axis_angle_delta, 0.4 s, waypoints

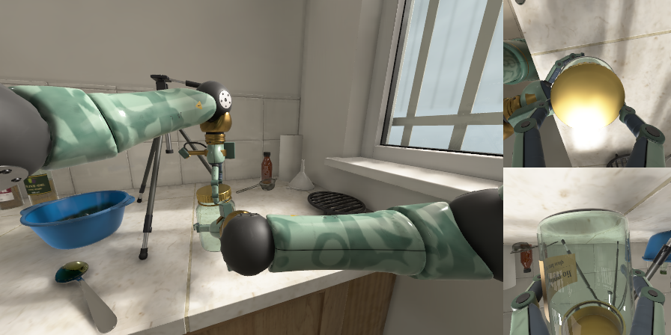R 449 -53 971, 93 13 -34, -15 99 -2, 71, tips 0 -42 97, 0 40 96. L 449 -57 1036, 0 0 -100, 98 -21 0, 58, tips 0 35 96, 0 -34 97. Camera 122 -28 1161, 93 -28 -23, -29 -96 0

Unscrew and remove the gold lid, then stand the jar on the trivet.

right position: 0.1 -0.4 0.0; rotation: 0.89 -0.11 -0.44 1.0; gripper: 5.7; thumb: 0.0 3.4 -0.3; index: 0.0 -5.8 -2.5
left position: 0.1 0.3 0.1; rotation: 0.01 0.00 1.00 49.9; gripper: 4.4; thumb: 0.0 -3.8 -1.2; index: 0.0 5.0 -2.2
